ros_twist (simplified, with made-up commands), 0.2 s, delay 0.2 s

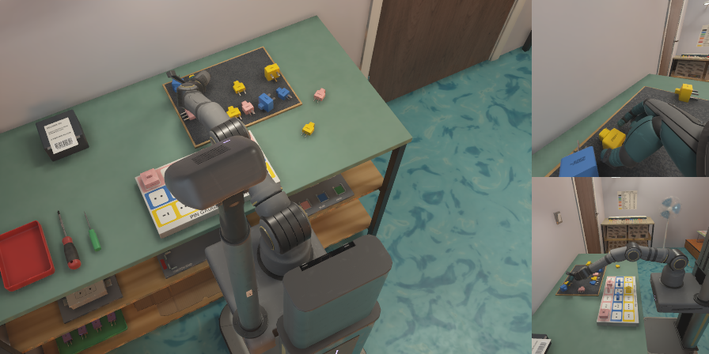R 761 -23 39, 68 17 -71, 24 -97 0, 28, tips 13 11 104, 13 67 106, 5 37 62. Base. Camera -455 269 1415, 48 -21 -85, -44 -90 -3

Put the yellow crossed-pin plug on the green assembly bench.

twist: {linear: {x: 0.000, y: 0.000, z: 0.000}, angular: {x: 0.00, y: 0.00, z: 0.00}}
gripper: {position: 0.028}
thumb: {thumb_x: 0.000, thumb_y: 0.000, thumb_z: 0.000}
index: {index_x: 0.000, index_y: 0.000, index_z: 0.000}
middle: {middle_x: 0.000, middle_y: 0.000, middle_z: 0.000}
cmd_vel: {linear: {x: 0.000, y: 0.000}, angular: {z: 0.00}}
